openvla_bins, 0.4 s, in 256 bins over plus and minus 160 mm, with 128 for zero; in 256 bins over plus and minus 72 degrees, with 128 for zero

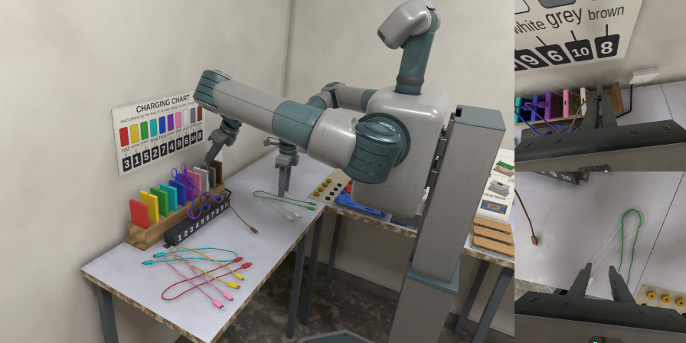R 106 78 1411, -6 91 40, 40 -35 85, 42. L -195 -47 1407, -49 66 58, 50 -33 80, 7. Base. Camera 733, 6 -91 -41

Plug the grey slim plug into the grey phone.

128 128 128 128 128 128 83 130 130 127 128 128 127 0 128 128 128
